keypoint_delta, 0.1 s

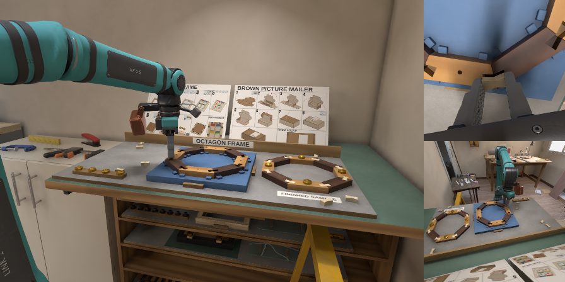R -132 262 824, -1 100 0, 14 0 -99, 27. Base. Camera 338, 0 26 96, 100 -1 0

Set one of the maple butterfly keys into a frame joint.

R500501500503500473496500526 B500500500
